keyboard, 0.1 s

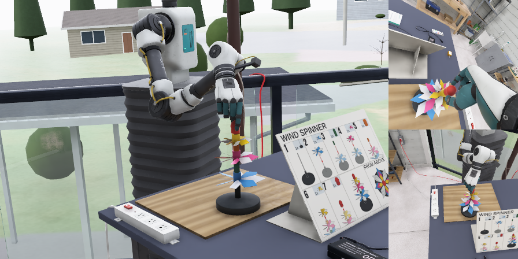R 103 326 1368, 0 100 0, 10 0 -99, 18, tips 16 24 124, 15 70 125, 6 43 69, -10 39 61, -21 39 56. Base. Camera 595, -1 24 97, 100 6 0

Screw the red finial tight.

> a1 q11 middle 0 0 1
